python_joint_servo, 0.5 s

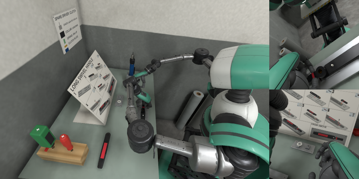R joints 114 58 -103 102 106 -34 22, 590 -108 74, -16 47 -87, 92 39 4, 21, tips 16 21 106, 17 72 107, 6 43 75, -10 40 66, -21 39 59. L joints 100 18 -87 76 119 -93 -97, 480 -6 26, 0 0 -100, 91 42 1, 5, tips 17 -32 106, 18 -60 108, 7 -45 62, -10 -43 56, -22 -42 51. Torso joints 114. Base. Camera 327 508 661, 30 -68 -67, -87 -48 9
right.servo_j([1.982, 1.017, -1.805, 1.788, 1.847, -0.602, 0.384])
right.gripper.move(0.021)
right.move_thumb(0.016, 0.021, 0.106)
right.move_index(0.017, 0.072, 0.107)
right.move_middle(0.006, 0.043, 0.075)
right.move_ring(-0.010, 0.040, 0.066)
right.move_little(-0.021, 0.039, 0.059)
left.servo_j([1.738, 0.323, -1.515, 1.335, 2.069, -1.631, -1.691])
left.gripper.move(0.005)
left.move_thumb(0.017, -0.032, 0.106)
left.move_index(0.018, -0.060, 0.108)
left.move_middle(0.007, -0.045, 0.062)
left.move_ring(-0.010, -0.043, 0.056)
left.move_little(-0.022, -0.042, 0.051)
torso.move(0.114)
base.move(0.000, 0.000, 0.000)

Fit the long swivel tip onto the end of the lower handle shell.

right.gripper.move(0.022)
right.move_little(-0.022, 0.039, 0.060)
left.servo_j([1.729, 0.313, -1.515, 1.327, 2.069, -1.625, -1.691])
left.gripper.move(0.000)
left.move_thumb(0.017, -0.038, 0.103)
left.move_index(0.019, -0.051, 0.104)
left.move_middle(0.007, -0.044, 0.063)
